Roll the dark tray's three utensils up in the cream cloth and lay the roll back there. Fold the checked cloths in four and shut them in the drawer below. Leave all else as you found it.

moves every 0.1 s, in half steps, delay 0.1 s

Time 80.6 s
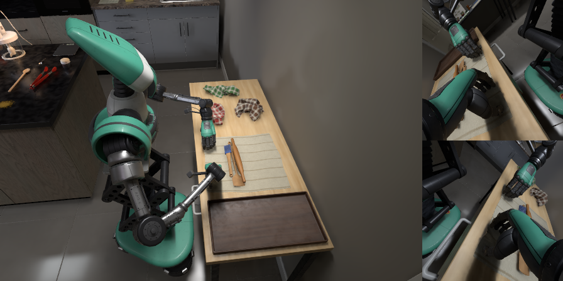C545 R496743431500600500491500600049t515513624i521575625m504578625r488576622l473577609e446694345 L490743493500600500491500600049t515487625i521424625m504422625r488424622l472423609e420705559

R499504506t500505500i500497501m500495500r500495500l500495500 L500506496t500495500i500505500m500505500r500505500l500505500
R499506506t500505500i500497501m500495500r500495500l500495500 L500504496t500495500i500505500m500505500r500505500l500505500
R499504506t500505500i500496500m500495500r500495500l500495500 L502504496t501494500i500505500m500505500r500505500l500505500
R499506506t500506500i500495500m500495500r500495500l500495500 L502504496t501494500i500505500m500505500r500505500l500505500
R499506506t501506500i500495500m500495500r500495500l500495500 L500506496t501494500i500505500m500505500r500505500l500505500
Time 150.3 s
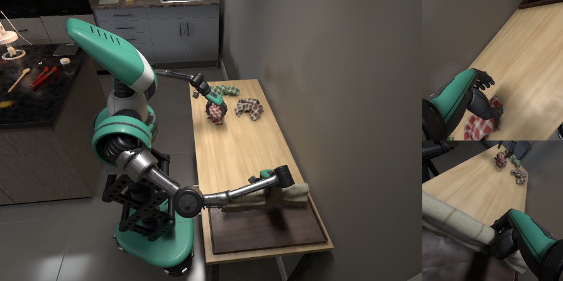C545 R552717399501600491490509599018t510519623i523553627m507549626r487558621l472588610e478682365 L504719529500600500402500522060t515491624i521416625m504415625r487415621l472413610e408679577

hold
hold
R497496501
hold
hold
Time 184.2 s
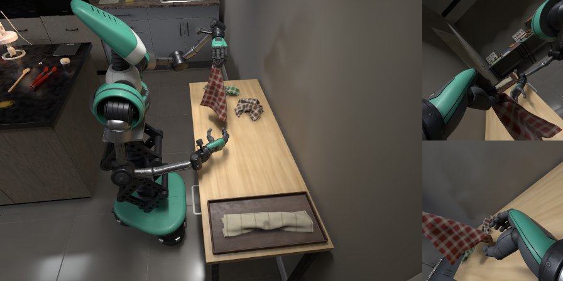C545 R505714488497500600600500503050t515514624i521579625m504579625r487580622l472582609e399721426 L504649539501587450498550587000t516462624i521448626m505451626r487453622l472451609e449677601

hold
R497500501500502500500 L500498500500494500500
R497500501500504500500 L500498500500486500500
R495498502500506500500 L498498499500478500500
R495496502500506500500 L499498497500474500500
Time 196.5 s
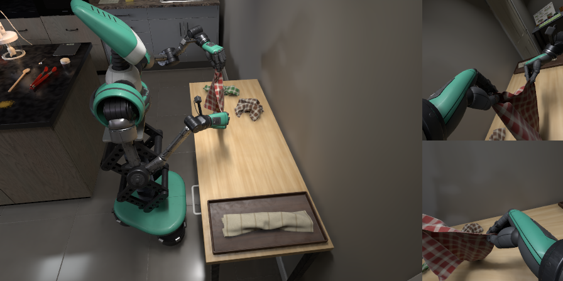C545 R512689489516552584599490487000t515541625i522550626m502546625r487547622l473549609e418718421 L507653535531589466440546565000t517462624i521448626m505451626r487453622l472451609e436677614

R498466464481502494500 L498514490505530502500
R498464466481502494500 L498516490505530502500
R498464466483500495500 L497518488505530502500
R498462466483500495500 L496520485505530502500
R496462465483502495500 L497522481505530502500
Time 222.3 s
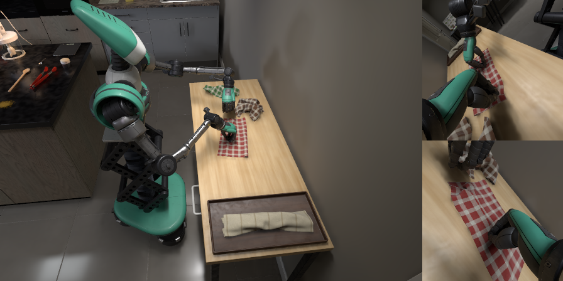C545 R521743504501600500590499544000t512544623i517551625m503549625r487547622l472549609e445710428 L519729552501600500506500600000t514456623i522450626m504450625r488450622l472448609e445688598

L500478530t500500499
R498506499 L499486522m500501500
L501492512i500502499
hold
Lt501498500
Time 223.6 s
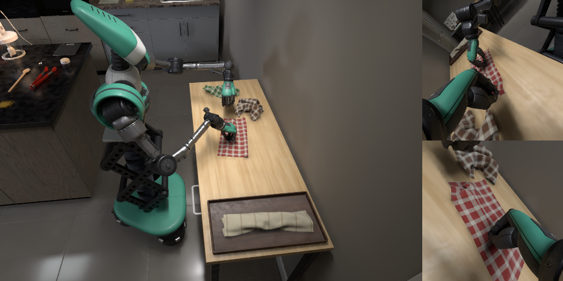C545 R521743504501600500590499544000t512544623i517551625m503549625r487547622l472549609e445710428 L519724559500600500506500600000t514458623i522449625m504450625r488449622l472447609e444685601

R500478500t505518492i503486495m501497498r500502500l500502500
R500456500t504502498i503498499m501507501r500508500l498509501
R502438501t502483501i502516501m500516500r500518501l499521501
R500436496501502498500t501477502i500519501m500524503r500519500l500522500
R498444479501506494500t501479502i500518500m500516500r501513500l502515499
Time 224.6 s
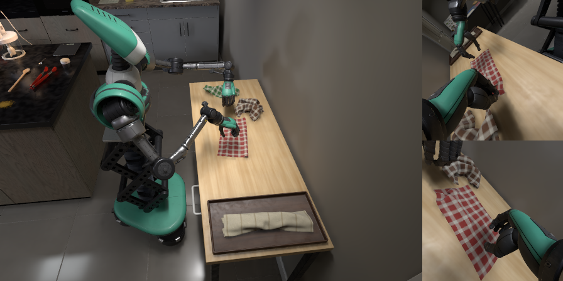C545 R520725494506600502593493537035t515522624i521572626m504572626r488572621l472574609e443707419 L519724559500600500506500600000t514458623i522449626m504450625r488449622l472447609e444685601

R491488391502510490500
R490492395504512491500
R488496403504510491500
R487498411502510490500
R483500416500508489500e433452440
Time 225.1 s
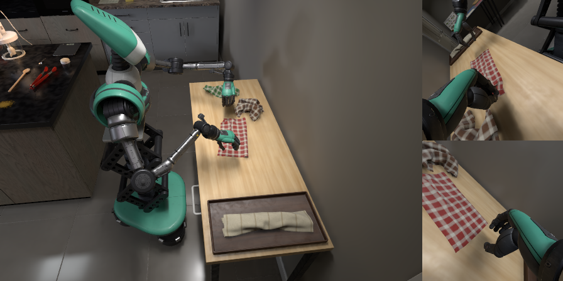C545 R519721464517598505595483527036t515521624i521572626m504572626r487573622l472575609e427700398 L519724559500600500506500600000t514458623i522449626m504450625r488449622l472447609e444685601

R478502416500508489500
R474502416500508489500
R471502417503508488500
R468502418503508488500
R465504417500508489500
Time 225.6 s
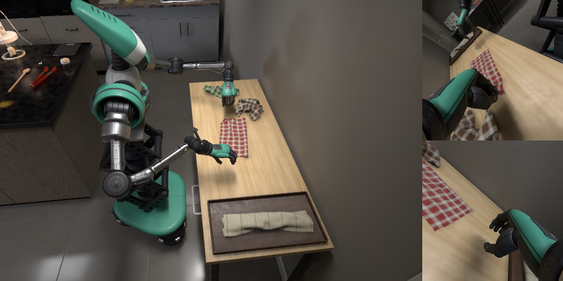C545 R514721445526596505594473521036t515521624i521572626m504572626r487573622l472575609e408688385 L519724559500600500506500600000t514458623i522449626m504450625r488449622l472447609e444685601

R461506415500508489500
R459506416500508489500
R459508416500508489500
R457508420500508491500
R466508434501506492500
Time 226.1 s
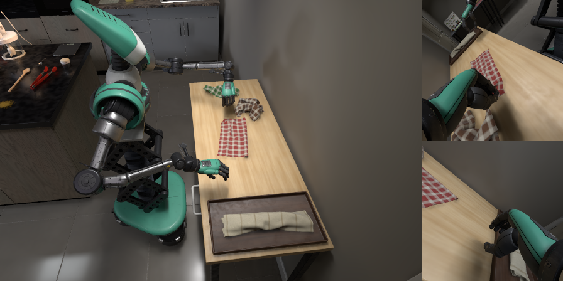C545 R505722421537593505592462514036t515521624i521572626m504572626r487573622l472575609e384686388 L519724559500600500506500600000t514458623i522449626m504450625r488449622l472447609e444685601

R474504456501504494500e460494517
R488502477
R497502492500502500500
hold
hold
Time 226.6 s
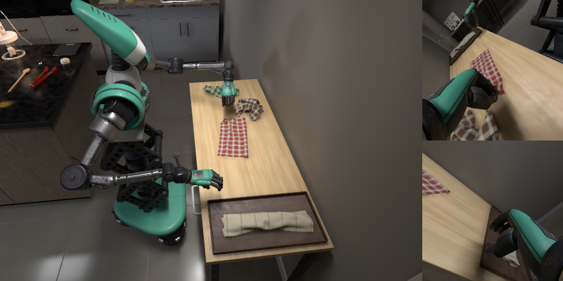C545 R499723411542591504590458511036t515521624i521572626m504572626r487573622l472575609e375684391 L519724559500600500506500600000t514458623i522449626m504450625r488449622l472447609e444685601

hold
hold
R499500502
Li500502499
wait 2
B498502500
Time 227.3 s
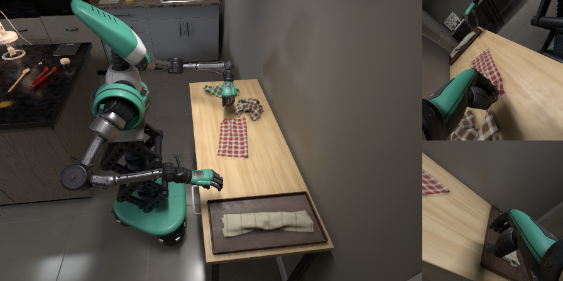C545 R499724411541591504590458510036t515521624i521572626m504572626r487573622l472575609e375684391 L519724559500600500506500600000t514458623i522449626m504450625r488449622l472447609e444685601

B492509501
B484519501
B478528502
B474533502
B473533503
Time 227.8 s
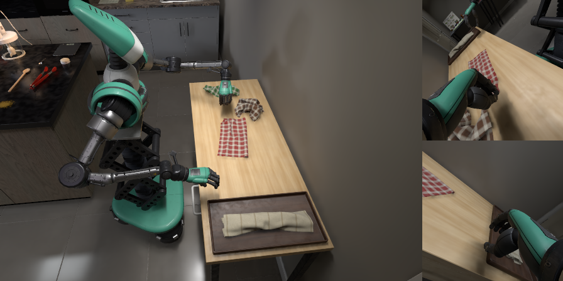C545 R494724416541591505590459510036t515521624i521572626m504572626r487573622l472575609e369684397 L513724564500600500506500600000t514458623i522449626m504450625r488449622l472447609e438685607

B475529502
B481522502
Li499502499 B490513501
hold
hold
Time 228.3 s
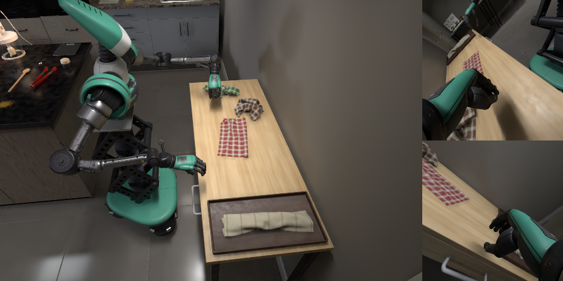C545 R481723430542591504590458511036t515521624i521572626m504572626r487573622l472575609e357684409 L499724579501600500505500600000t514458623i522449625m504450625r488449622l472447609e425685620

hold
R500500500
hold
hold
hold
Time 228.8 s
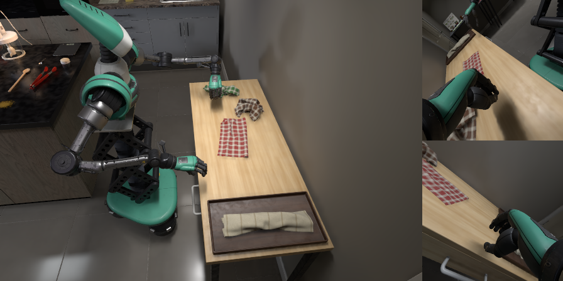C545 R482724430541591505590458511036t515521624i521572626m504572626r487573622l472575609e358684409 L500724578500600500505500600000t514458623i522449625m504450625r488449622l472447609e425685619

hold
hold
hold
R482512496499500497500e480506515
R467526491501500494500e461502524
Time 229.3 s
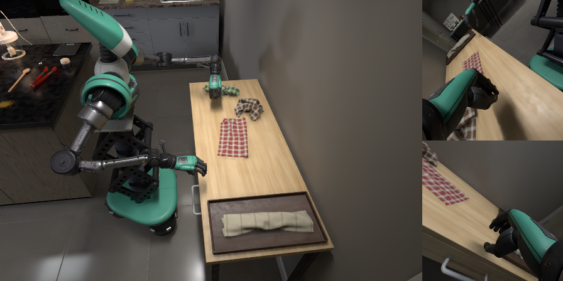C545 R482724430541591505590458511036t515521624i521572626m504572626r487573622l472575609e358684409 L500724578500600500505500600000t514458623i522449625m504450625r488449622l472447609e425685620

R452544485502500492500e449488525
R447558482502500490500e452474518
R451566482501502487500e466474511
R463570485501502487500e483484503
R478572490502500490500
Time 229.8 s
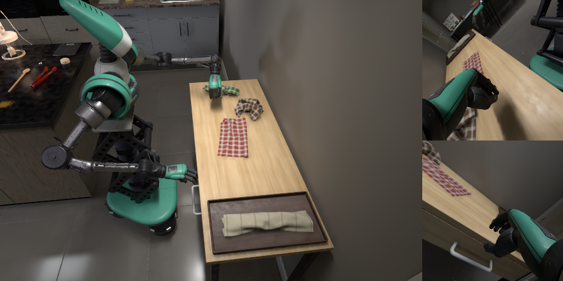C545 R472734427547588505587452510036t515521624i521572626m504572626r487573622l472575609e347681414 L500724578500600500505500600000t514458623i522449625m504450625r488449622l472447609e425685620

R491574491502500492500
R499576493502500492500
R502576495501500494500e530530496
R505562498500500496500e532524493
R507544499500500496500e524520496
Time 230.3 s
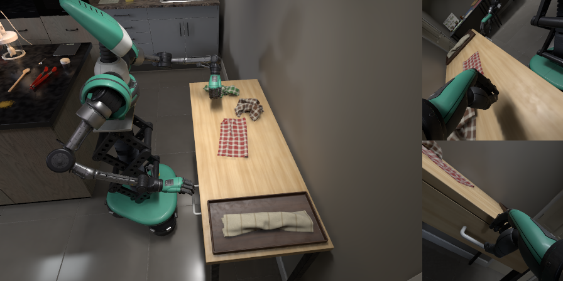C545 R469755424556583506582444509036t515521624i521572626m504572626r487573622l472575609e351685413 L500724578500600500505500600000t514458623i522449625m504450625r488449622l472447609e425686620

R503524499
hold
hold
hold
R500500500t500503500i500497500m500497500r500497500l500497500
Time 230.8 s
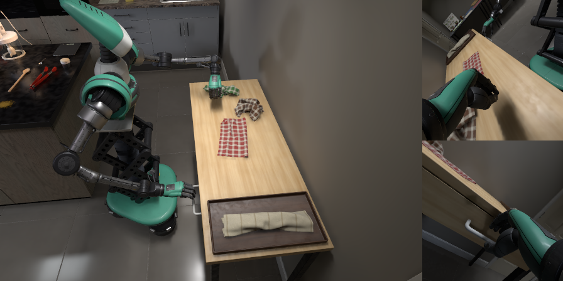C545 R470761424557582506581442509036t515521624i521572626m504572626r487573622l472575609e354688413 L500724578500600500505500600000t514458623i522449625m504450625r488449622l472447609e425686620

R504504500t500506499i500497499m500498499
R506508501t500503500i500497500m500498500r500498500
R506508501r500499500
R506508501
R506508501t500499500
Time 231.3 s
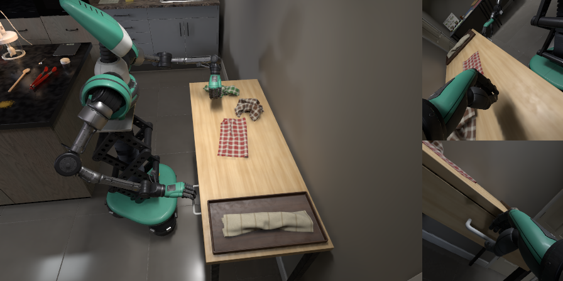C545 R471762424557582506581443509030t515525624i521569626m504570625r487570622l472572609e355689413 L500724578500600500505500600000t514458623i522449625m504450625r488449622l472447609e425686620

R506510501
R506510501
R508510502
R506510501
R506508501
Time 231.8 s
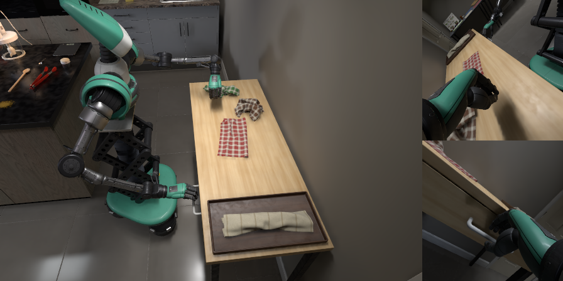C545 R473765424557582506581443509030t515524624i521569626m504570626r487570622l472572609e358691413 L500724578500600500505500600000t514458623i522449625m504450625r488449622l472447609e425686620

R506508501
R506510501499500502500
R506510501
R506508501
R504506500
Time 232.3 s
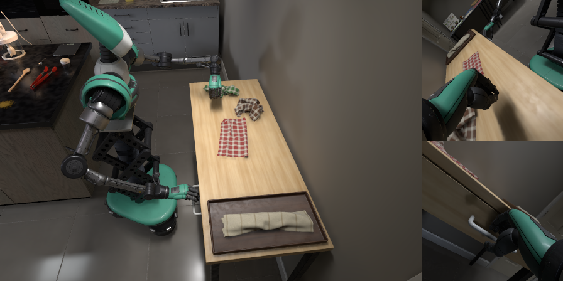C545 R475767424557582506582443509030t515524624i521569626m504570626r487570622l472572609e360693413 L500724578500600500505500600000t514458623i522449625m504450625r488449622l472447609e425686620

hold
Rm499500500
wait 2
Rt500504500i500495500m500496500r500496500l500496500
Rt500505500i500494500m500495500r500495500l500495500
Ri500494500m500495500r500495500l500495500
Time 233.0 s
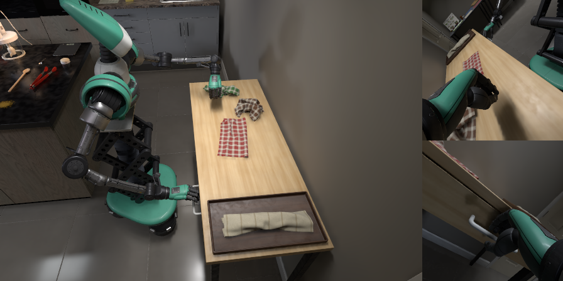C545 R475768424557582506582443509026t515526624i521567626m504567625r487568622l472570609e360694413 L500724578500600500505500600000t514458623i522449625m504450625r488449622l472447609e425686620

Rt500504500i500494500m500495500r500495500l500495500
R500500500t500504500i500494500m500495500r500495500l500495500
Ri500494500m500495500r500495500l500495500
Rt500504500i500494500m500495500r500495500l500496500
Rt500504500i500494500m500495500r500495500l500495500
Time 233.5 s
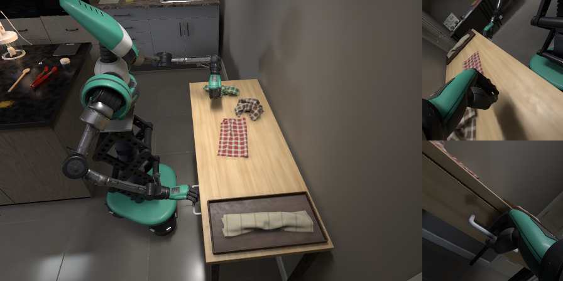C545 R475768424557582506582443509012t515532624i521558626m504559625r487561622l472562609e360694413 L500724578500600500505500600000t514458623i522449625m504450625r488449622l472447609e425686620

Rt500504500i500493499m500495500r500495500l500495500
Rt499500500i500498499m500494500r500495500l501495500
Rt500508498i500493498m501498499r500498499l501493500
Rt502521492i499488495m501496497r501497499l500494500
Rt504532486i499482492m501493495r501495498
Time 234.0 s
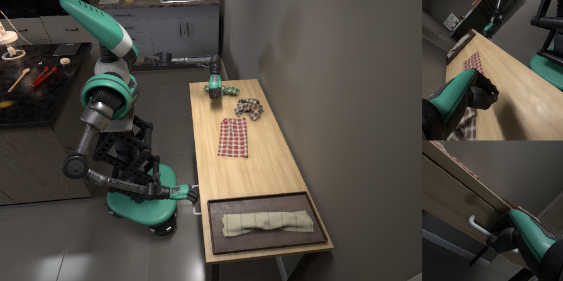C545 R476768424557582506582443509006t515534625i521554626m504555626r487556622l472554609e361694413 L500724578500600500505500600000t514458623i522449625m504450625r488449622l472447609e425686620

Rt504531485i499481491r501495498l500498500
Rt504531486i498481492m500491496
R497498501m500492496l501498499
Rl502497499 Li500502500
hold
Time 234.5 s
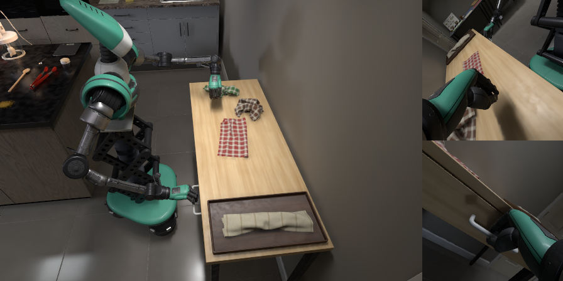C545 R476768424557582506582443510003t515536624i520553626m504554625r488556622l472552609e361694413 L500724578500600500505500600000t514458623i522449625m504450625r488449622l472447609e425686620

hold
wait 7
R496498500
R487498499
R477498498
R466498498
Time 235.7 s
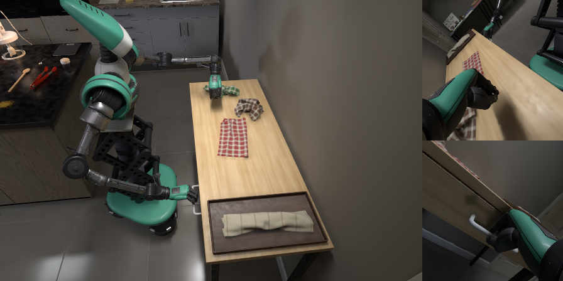C545 R475768424557582506581443510003t515537624i520554626m504555625r488556622l472552610e361694413 L500724578500600500505500600000t514458623i522449626m504450625r488449622l472447609e425686620

R453498496
R446498497
R444498497
R449498496
R452498495
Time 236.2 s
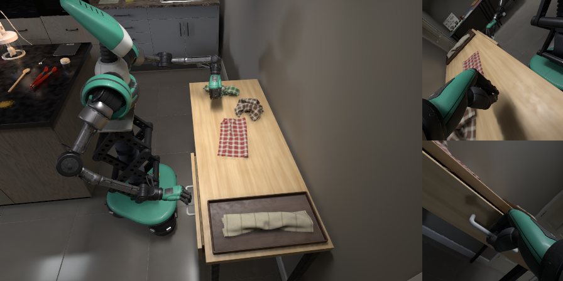C545 R466768423557582506581443510003t515537624i520555627m504555626r488557622l472553610e356690413 L500724578500600500505500600000t514458623i522449626m504450625r488449622l472447609e425686620

R453498496
R452498495
R451498497
R451498497
R451498497
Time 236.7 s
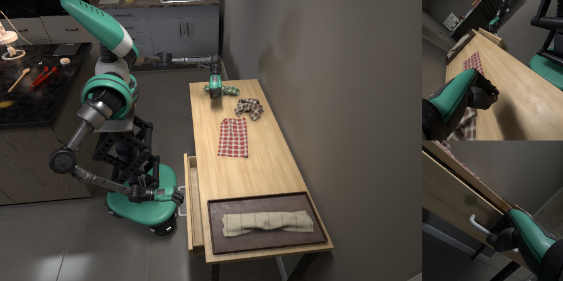C545 R457768422557582506581443510003t515537624i520555627m504555626r488557622l472553610e351685413 L500724578500600500505500600000t514458623i522449626m504450625r488449622l472447609e425686620

R451498497
R451498497
R451498497
R451496497
R451496497
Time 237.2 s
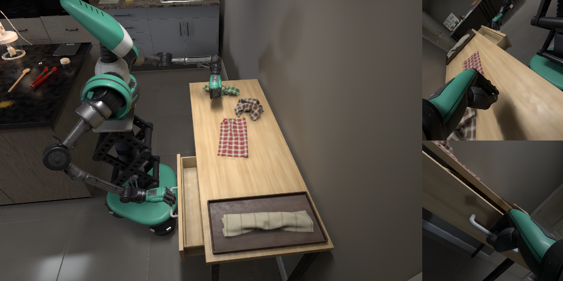C545 R448768421557582506581443510003t515537624i520555627m504555626r488557622l472553610e346680414 L500724578500600500505500600000t514458623i522449626m504450625r488449622l472447609e425686620

R451496497
R451496497 Li499503499
R449496496
R449496496
R451496497 Li500502499
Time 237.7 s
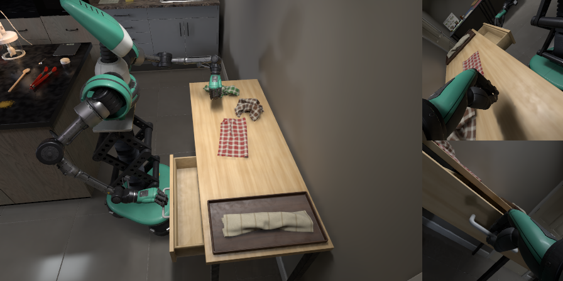C545 R438768420557582506582443510003t515537624i520555627m504555626r488557622l472552610e338680421 L500724578500600500505500600000t514458623i522449626m504450625r488449622l472447609e425686620

R451496497
R451496497
R452496498
R461496498
R470496499
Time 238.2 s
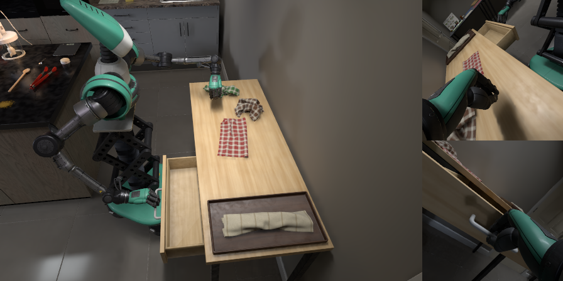C545 R429768419557582506582443510003t515537624i520555627m504555626r488557622l472552610e330682433 L500724578500600500505500600000t514458623i522449626m504450625r488449622l472447609e425686620

hold
R485496500
hold
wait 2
R483496499
R478496499
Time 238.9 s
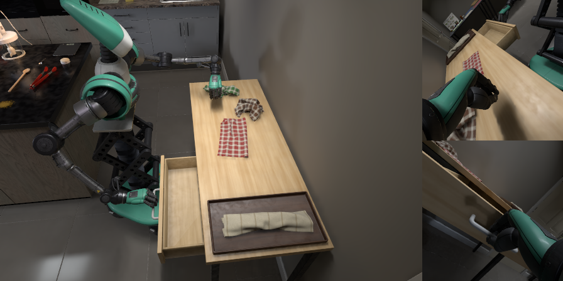C545 R427768419557582506582443510003t515537624i520555627m504555626r488557622l472552610e329682436 L500724578500600500505500600000t514458623i522449626m504450625r488449622l472447609e425686620

R476496500
R476496500
R476496500
R476496500
R476496500 Lt501497500i499503499
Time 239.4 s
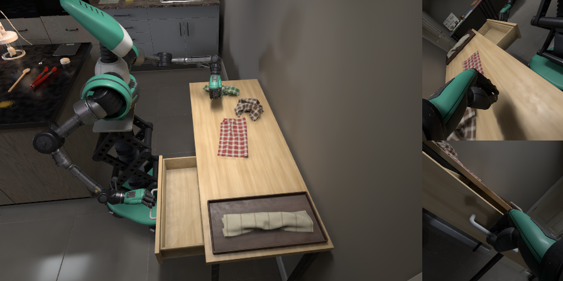C545 R424768419557582506582443510003t515537624i520555627m504555626r488557622l472552610e327682439 L500724578500600500505500600000t514458623i522449626m504450625r488449622l472447609e425686620

R476496500
R478496499
R478496499 Lt501498499
R476496500 Li500503499
R474496499
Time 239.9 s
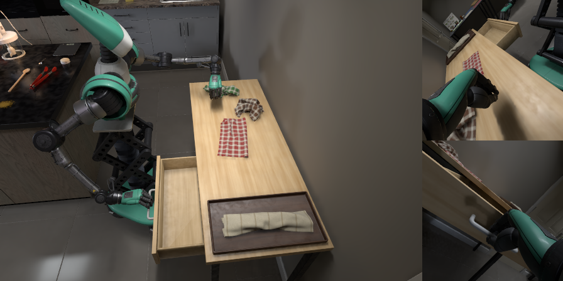C545 R421768418557582506582443510003t515537624i520555627m504555626r488557622l472552610e326683441 L500724578500600500505500600000t514457624i522449626m504450625r488449622l472447609e425686620

R476496500
R476496500
R476496500
R476496500
R476496500
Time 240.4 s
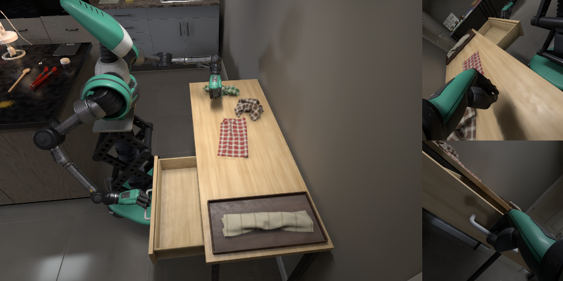C545 R418768418557582506582443510003t515537624i520555627m504555626r488557622l472552610e325683444 L500724578500600500505500600000t514458623i522449626m504450625r488449622l472447609e425686620

R476496500
R476496500
R476496500
R476496500
R476496500
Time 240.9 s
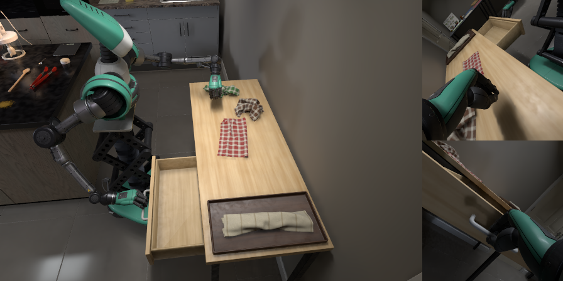C545 R415768418557582506582443510003t515537624i520555627m504555626r488557622l472552610e324683447 L500724578500600500505500600000t514458623i522449626m504450625r488449622l472447609e425686620

R476496500
R476496500
R476496500
R476496500
R476496500
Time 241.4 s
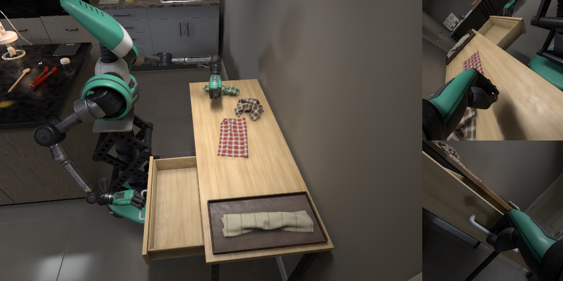C545 R411768417557582506582443510003t515537624i520555627m504555626r488557622l472552610e324683449 L500724578500600500505500600000t514458623i522449626m504450625r488449622l472447609e425686620

R476496500
R476496500
R476496500
R476496500
R476496500
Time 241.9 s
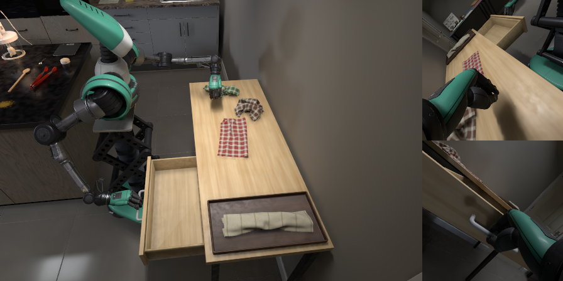C545 R409768417557582506582443510003t515537624i520555627m504555626r488557622l472552610e323683451 L500724578500600500505500600000t514458623i522449626m504450625r488449622l472447609e425686620

R476496500
R476496500
R476496500
R476496500
R476496500
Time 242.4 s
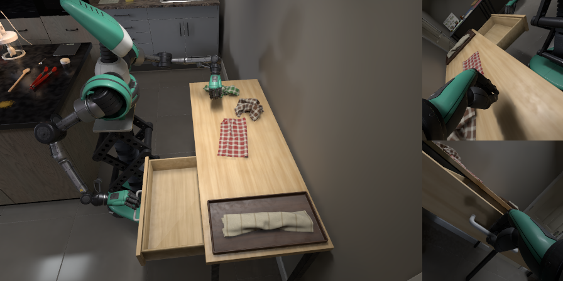C545 R405768417557582506581443510003t515537624i520555627m504555626r488557622l472552610e323683453 L500724578500600500505500600000t514458623i522449626m504450625r488449622l472447609e425686620

R476496500
R476496500
R476496500
R476496500
R476496500
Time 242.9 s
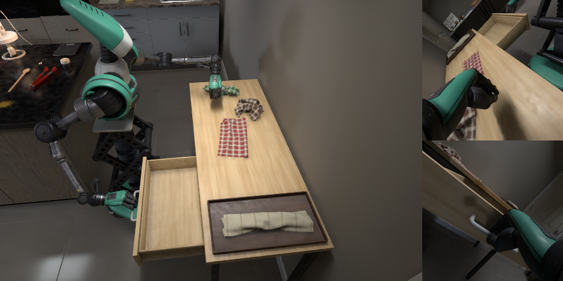C545 R402768416557582506581443510003t515537624i520555627m504555626r488557622l472552610e322683454 L500724578500600500505500600000t514458623i522449626m504450625r488449622l472447609e425686620

R476496500
R476496500
R476496500
R476496500
hold
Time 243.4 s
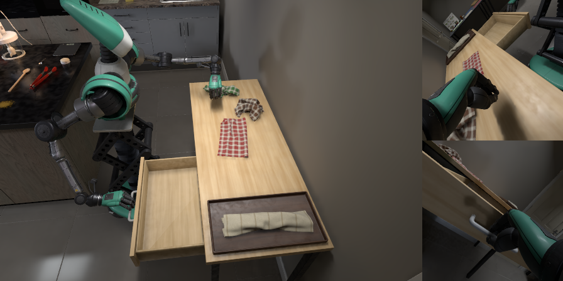C545 R399768416557582506581443510003t515537624i520555627m504555626r488557622l472552610e322683455 L500724578500600500505500600000t514458623i522449626m504450625r488449622l472447609e425686620

hold
hold
R497498501500500500500
hold
hold
hold
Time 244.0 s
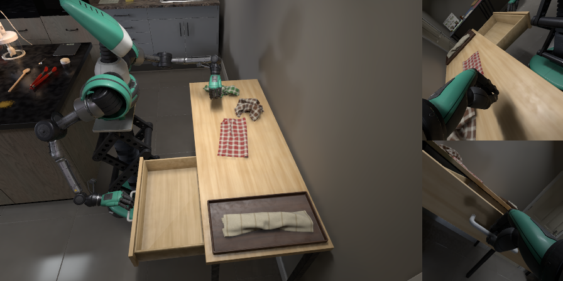C545 R398769416557582505581443511003t515537624i520554626m504555625r488556622l472552609e322683456 L500724578500600500505500600000t514458623i522449626m504450625r488449622l472447609e425686620

R500500500500500500500
hold
hold
hold
Rt503526489i499483493m501493497r500496499l501499499
Rt501511496i500493497m500497498r500498499l500499500
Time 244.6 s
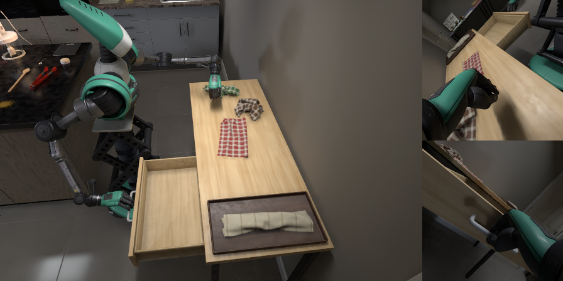C545 R398769416557582505581443512002t516537624i520554626m504554625r488556622l472552609e322683455 L500724578500600500505500600000t514458623i522449626m504450625r488449622l472447609e425686620

Rt500499500i501500500m500501500r500501500l500501500
Rt500499500i502501500
Rt500499500i500502500m500502500r500502500l500502500
Rt500498500i500502500m500502500r500503500
Rt500496500i500505500m500505500r500505500l500504500
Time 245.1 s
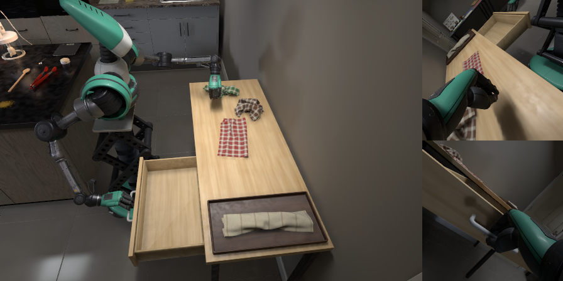C545 R399769416557582505581443511006t515534624i520556626m504556625r488557622l472553609e322683455 L500724578500600500505500600000t514458623i522449626m504450625r488449622l472447609e425686620

Rt500490500i500512499m500510500r500509500l500516500
Rt500490500i501512499m500511500r500509500l500516500
Rt500494500r500508500
Rr500504500l501506500
Rm500503500
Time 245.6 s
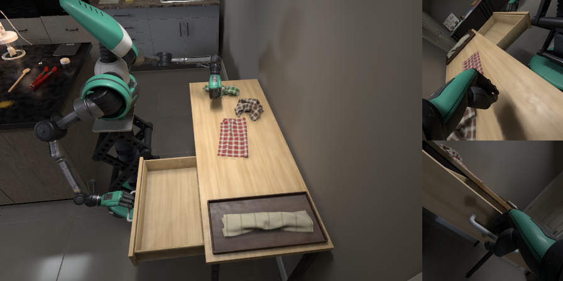C545 R398769416557582505581443511028t515524624i521568625m504567625r487568622l472569609e322683455 L500724578500600500505500600000t514458623i522449626m504450625r488449622l472447609e425686620

hold
Rm501503501
hold
hold
Rm500503501
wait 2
R485484500502502501500m500503500e497502525
R471466500504502502500m500504500e494498548
R473450496502502510500m500501500e493496563
